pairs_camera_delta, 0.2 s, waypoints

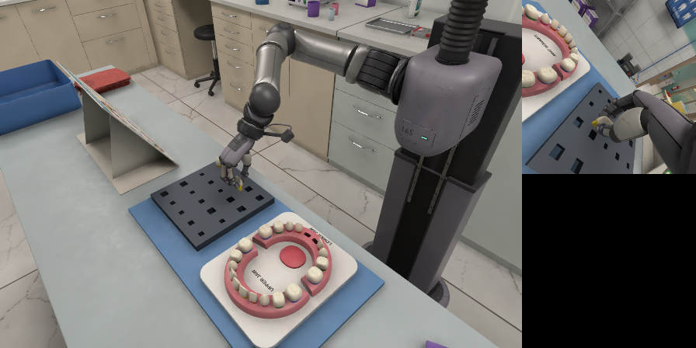R -53 16 820, 5 77 64, -81 41 -43, 8, tips 12 29 104, 20 49 105, 5 50 105, -9 34 49. Base. Camera 645, -5 -77 -64

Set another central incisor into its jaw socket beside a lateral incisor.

position x=+55 y=+29 z=-38 rotation rx=+0.1 ry=+1.2 rz=+0.9 grip=-8 thumb thumb_x=+2 thumb_y=+12 thumb_z=-4 index index_x=-1 index_y=-7 index_z=-3 middle middle_x=+0 middle_y=-6 middle_z=-2 ring ring_x=+0 ring_y=+1 ring_z=-1 | base forward=+0 left=+0 turn_left=+0.0
